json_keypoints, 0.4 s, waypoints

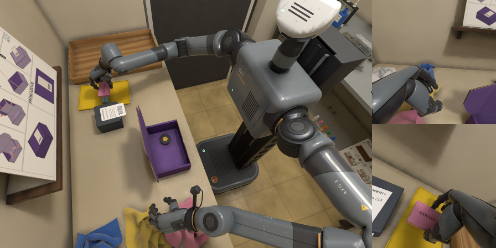R 678 -381 96, -4 -1 -100, 95 -30 -4, 33, tips 17 13 124, 26 79 125, 6 45 63, -13 42 57. L 527 258 154, 20 -62 -76, -95 -31 0, 29, tips 17 -24 124, 26 -69 125, 6 -70 125, -15 -69 121. Base. Camera 488 345 857, -17 -46 -87, -96 29 4
{"right": {"points": [682.7, -379.6, 215.9, 652.7, -373.0, 96.9, 702.8, -388.6, 95.0], "thumb": [16.5, 12.9, 124.0], "index": [26.4, 78.9, 125.0], "middle": [5.6, 45.1, 62.9], "ring": [-13.5, 42.2, 56.7]}, "left": {"points": [502.5, 331.9, 245.3, 503.6, 250.1, 154.1, 549.9, 265.3, 154.2], "thumb": [16.9, -24.2, 123.8], "index": [25.5, -69.2, 124.6], "middle": [5.6, -69.7, 124.7], "ring": [-14.6, -69.4, 121.3]}, "base": [0.0, 0.0, 0.000]}

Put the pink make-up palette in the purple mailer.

{"right": {"points": [567.6, -331.3, 234.4, 533.2, -327.4, 118.0, 569.2, -336.8, 113.1], "thumb": [19.5, 31.1, 121.8], "index": [25.5, 60.7, 121.9], "middle": [5.6, 44.9, 63.4], "ring": [-13.4, 42.3, 56.7]}, "left": {"points": [502.4, 332.1, 245.3, 503.4, 250.3, 154.2, 549.9, 265.5, 154.2], "thumb": [16.8, -24.4, 123.8], "index": [25.7, -69.7, 124.7], "middle": [5.6, -69.7, 124.8], "ring": [-14.6, -68.9, 121.3]}, "base": [0.2, 0.0, 0.000]}
